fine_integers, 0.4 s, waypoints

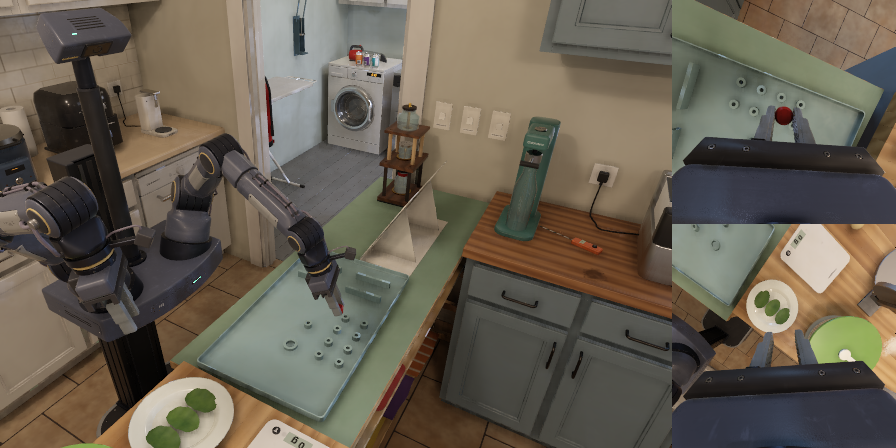R 514 -379 1277, 14 14 -98, 70 -71 0, 31. L 665 80 1023, 36 12 -93, 32 -95 0, 25. Base. Camera 1095 -723 1817, -41 75 -51, 87 49 2
51361,-37949,127672,-28226,-11584,-2880,3050,66469,7989,102292,-29890,-4900,-5828,2457,0,0,0

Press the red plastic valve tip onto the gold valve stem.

51351,-37972,127681,-28229,-11581,-2890,3050,61540,19520,111357,-28214,-9506,-5483,0,8,-7,1
